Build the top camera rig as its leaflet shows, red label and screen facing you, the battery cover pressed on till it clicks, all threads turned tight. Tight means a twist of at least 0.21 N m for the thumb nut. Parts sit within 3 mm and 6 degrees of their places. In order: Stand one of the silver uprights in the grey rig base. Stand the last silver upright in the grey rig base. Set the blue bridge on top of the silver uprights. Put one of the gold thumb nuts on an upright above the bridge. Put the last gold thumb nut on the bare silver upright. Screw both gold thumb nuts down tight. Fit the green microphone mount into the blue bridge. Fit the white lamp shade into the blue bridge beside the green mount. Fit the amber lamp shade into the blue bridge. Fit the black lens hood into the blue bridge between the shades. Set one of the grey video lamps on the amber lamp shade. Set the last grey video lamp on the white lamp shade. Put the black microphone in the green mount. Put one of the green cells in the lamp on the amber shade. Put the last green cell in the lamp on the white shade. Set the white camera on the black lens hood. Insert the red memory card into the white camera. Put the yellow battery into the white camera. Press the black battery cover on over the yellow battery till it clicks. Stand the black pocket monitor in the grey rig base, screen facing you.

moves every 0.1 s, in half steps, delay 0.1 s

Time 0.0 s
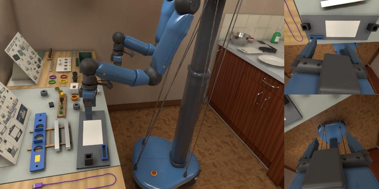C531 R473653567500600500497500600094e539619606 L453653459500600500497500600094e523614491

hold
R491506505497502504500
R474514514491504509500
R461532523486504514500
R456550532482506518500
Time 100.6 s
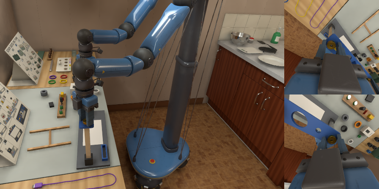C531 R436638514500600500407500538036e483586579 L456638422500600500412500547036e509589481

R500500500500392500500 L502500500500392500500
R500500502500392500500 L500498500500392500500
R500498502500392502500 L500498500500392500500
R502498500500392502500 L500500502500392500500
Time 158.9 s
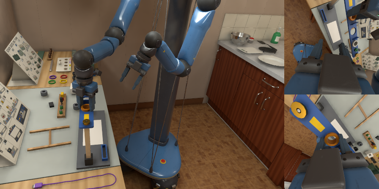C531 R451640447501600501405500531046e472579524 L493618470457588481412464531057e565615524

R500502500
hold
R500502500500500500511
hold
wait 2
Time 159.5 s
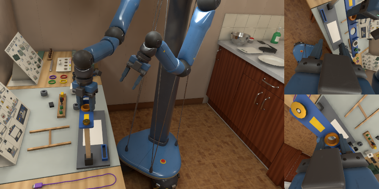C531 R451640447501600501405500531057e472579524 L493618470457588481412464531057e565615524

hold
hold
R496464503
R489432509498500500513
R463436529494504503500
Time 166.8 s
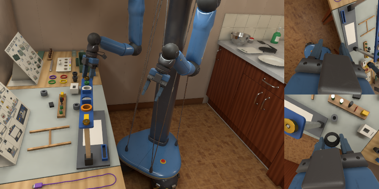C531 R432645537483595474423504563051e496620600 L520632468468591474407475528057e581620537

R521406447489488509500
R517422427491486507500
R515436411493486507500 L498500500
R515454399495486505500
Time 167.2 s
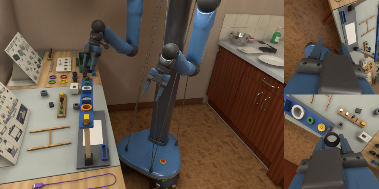C531 R436626524480592466417502556051e487620590 L520632468468591474407475528057e581620537

R517468395496486503500
R516478393500488502500
R518486393504488499500
R519498395508486497500
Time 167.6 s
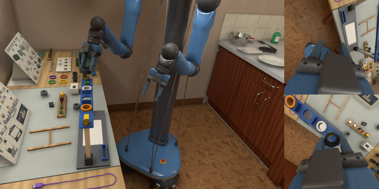C531 R440619500481591464412501548051e480616573 L520632468468591474407476528057e581620537

R519508397512484496500
R517518399515484494500
R516528405519486491500
R512540424519486491500
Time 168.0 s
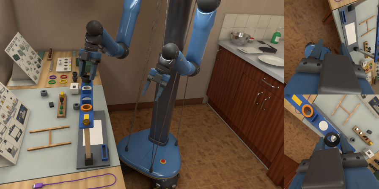C531 R444622478488595473407499538051e476608554 L520632468468591474407476528057e581620537

R509546444517488494500
R506544469511492494500
R502536488506496497500
R500522498
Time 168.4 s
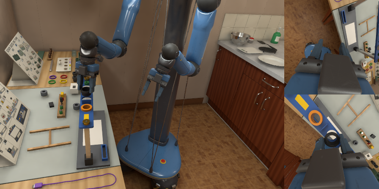C531 R446631467494598483405500531051e474603547 L520632467468591474407475528057e581620537

hold
hold
hold
hold
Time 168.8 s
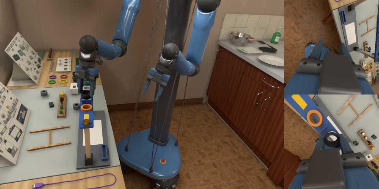C531 R446633467494598483405500530051e474603547 L520632468468591474407475528057e581620537

hold
hold
hold
hold
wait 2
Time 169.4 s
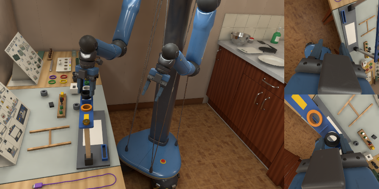C531 R446633467494598484405500530051e474603547 L520632468468591474407475528057e581620537

R500502502
R502504502
R500508502
R500510502
R500512502
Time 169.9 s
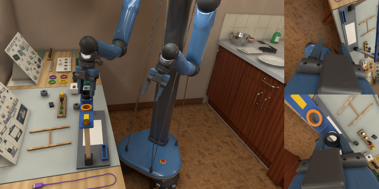C531 R446634467494598484405500530051e475604548 L520632468468591474407475528057e581620537

R500514500
R500518500
R500520500
R500512500
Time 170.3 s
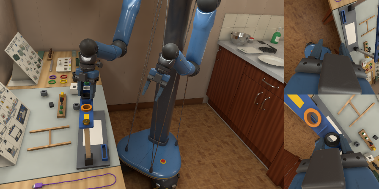C531 R446638467494599484405500530051e475605549 L520632468468591474407475528057e581620537

hold
hold
R500500502500500500510
hold
hold
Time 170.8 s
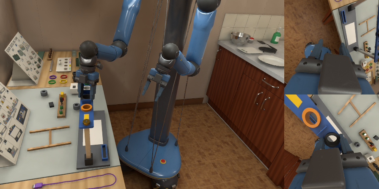C531 R446639467494598484405500530053e475605549 L520632468468591474407475528057e581620537

R500500500
hold
hold
R496462503
R487432510498500498500
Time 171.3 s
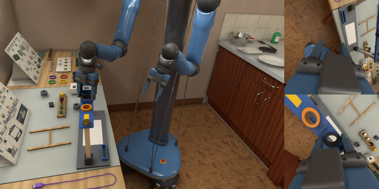C531 R446639468495599484405500530061e475604549 L520632468468591474407475528057e581620537

R460440531494500499500
R435468557492500499500
R424492570492500499500
R423508575490500501500
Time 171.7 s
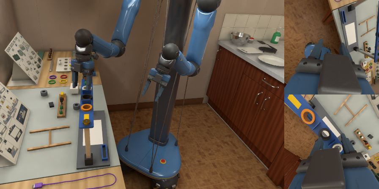C531 R436628476495598479405502530061e470606554 L520632467468591474407475528057e581620537

R427518576490502503500
R433524577492502503500
R442532578492502503500
R446538580492502503500
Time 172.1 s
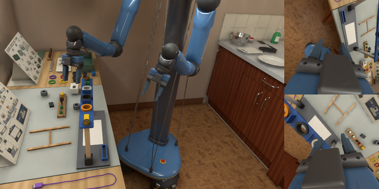C531 R421631491494596473405503531061e468610564 L520632468468591474407475528057e581620537

R452548579494504503500
R459560576496506503500
R469574569498506502500
R479582559500508500500
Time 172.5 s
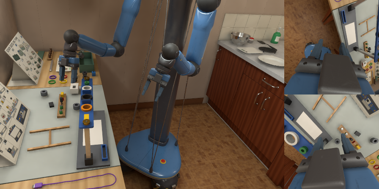C531 R410644510491594468406503534061e472616580 L520632468468591474407475528057e581620537

R490590550504508497500
R502596544506508497500
R515596538508510499500
R525592535508510499500
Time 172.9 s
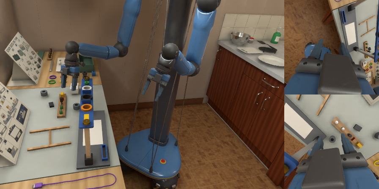C531 R408665521491595471408504540061e478618586 L520632468468591474407475528057e581620537

R530578526508510501500
R529562518506510503500
R520546512503508504500
R508536503
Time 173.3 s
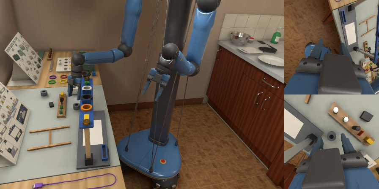C531 R414681526488597477411501546061e484619590 L520632468468591474407475528057e581620537

R502520500
hold
L500500500
hold
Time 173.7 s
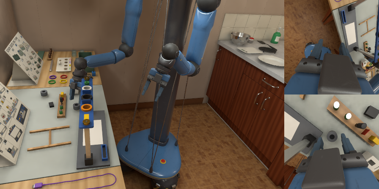C531 R415684526488596477412500547061e484619590 L520632468468591474407475528057e581620537

hold
hold
hold
R500522500502500500500
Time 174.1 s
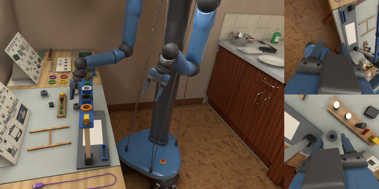C531 R415684526488596477412500547061e484619590 L520632468468591474407475528057e581620537

R500544500
R500548500
R500540500
R500524502
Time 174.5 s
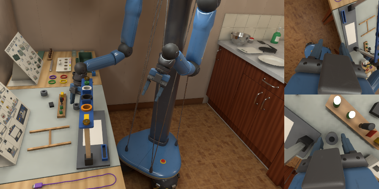C531 R415694526488597478412500547061e482619588 L520632468468591474407475528057e581620537

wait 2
R500498500500500500460
R500498500500500500460
R500500500500500500460
hold
